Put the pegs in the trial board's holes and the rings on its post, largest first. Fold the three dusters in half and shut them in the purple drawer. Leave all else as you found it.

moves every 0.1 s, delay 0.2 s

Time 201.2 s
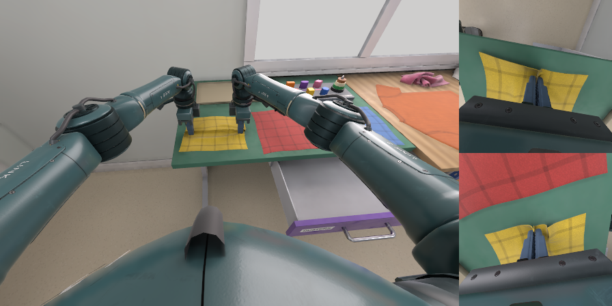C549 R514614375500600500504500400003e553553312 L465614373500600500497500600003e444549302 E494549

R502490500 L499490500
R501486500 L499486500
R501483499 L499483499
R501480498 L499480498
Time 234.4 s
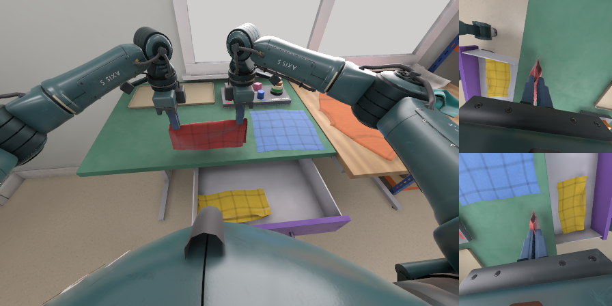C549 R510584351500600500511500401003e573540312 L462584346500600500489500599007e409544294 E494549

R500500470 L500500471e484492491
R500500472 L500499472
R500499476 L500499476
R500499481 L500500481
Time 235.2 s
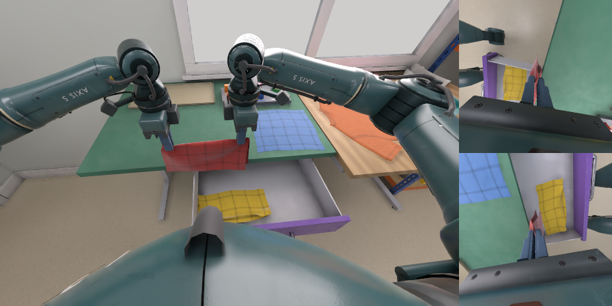C549 R510584330500600500510500400003e581542310 L462584325500600500490500599007e398543288 E494549

hold
hold
hold
hold
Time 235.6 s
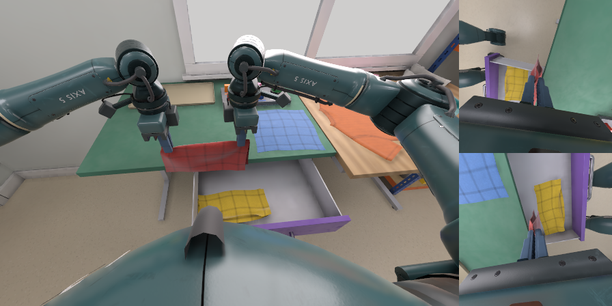C549 R510584329500600500510500400003e581542310 L462584324500600499490501599007e398543287 E494549

hold
hold
hold
hold
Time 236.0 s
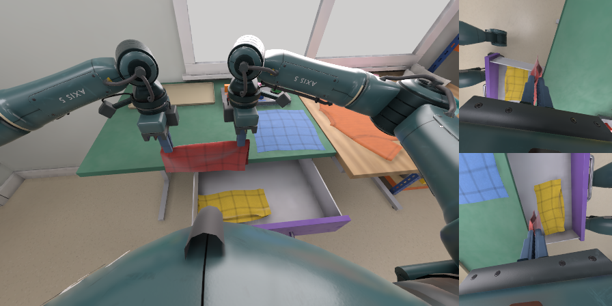C549 R510584329500600500510500400003e581542310 L462584324500600499490501599007e398543287 E494549

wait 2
B500499500
B500496500
B500492500
L501500500 B500488500
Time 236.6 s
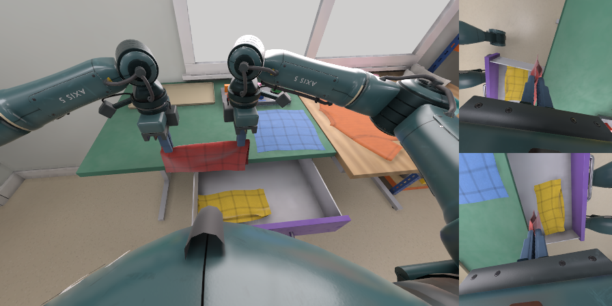C549 R510584329500600500510500400003e581542310 L462584324500600499490501599007e398543287 E494549

B500484500
B500480500
R500500500 B500476500
B501473500
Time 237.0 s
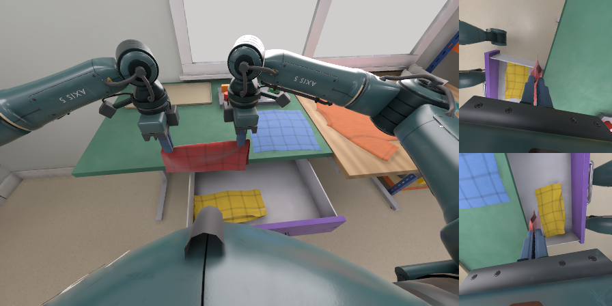C549 R510584329500600500510500400003e581542310 L462584324500600499490501599007e398543287 E494549

B501469500
B501466500
B500464500
B500463500
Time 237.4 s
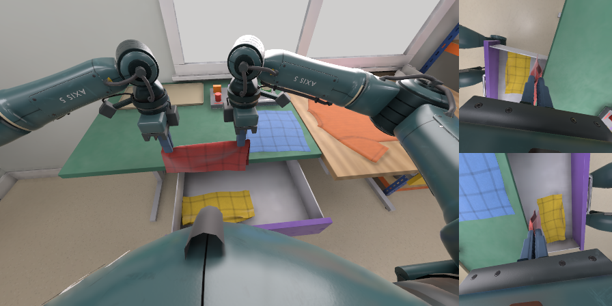C549 R510584329500600500510500400003e581542310 L462584324500600499490501599007e398543287 E494549

B500462500
B500461500
B501460500
B501460500
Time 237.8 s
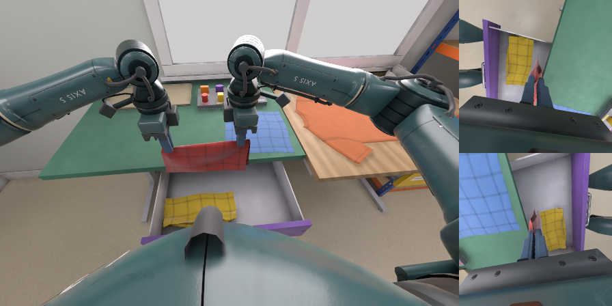C549 R510584329500600500510500400003e581542310 L462584324500600499490501599007e398543287 E494549

B501461500
B500462500
B500464501
B500466500
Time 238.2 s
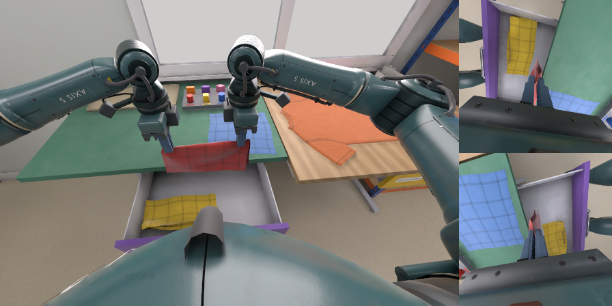C549 R510584329500600500510499400003e581542310 L462584324500600499490501599007e398543287 E494549

B500469500
B500472500
B501476500
B501479500
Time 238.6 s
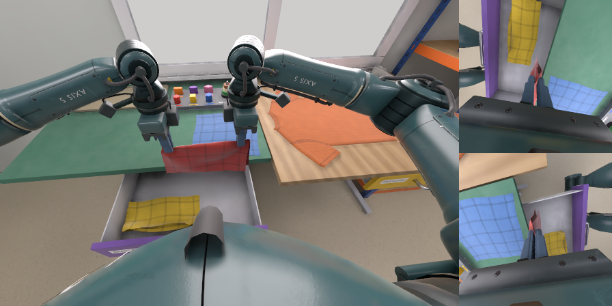C549 R510584329500600500510500400003e581542310 L462584324500600499490501599007e398543287 E494549

B500483500
B500487500
B500492500
hold
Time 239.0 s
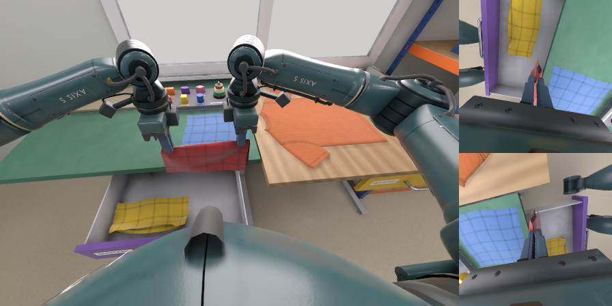C549 R510584329500600499510499400003e581542310 L462584324500600499490501599007e398543287 E494549

hold
hold
hold
hold
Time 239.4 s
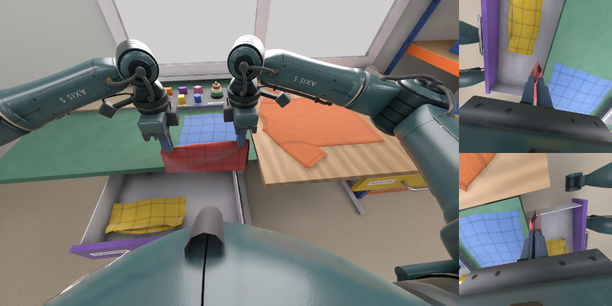C549 R510584329500600500510500400003e581542310 L462584324500600499490501599007e398543287 E494549

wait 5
R500500499 L500500499
R499500497 L499500497
R498501493 L497501493
R496502489 L496502489
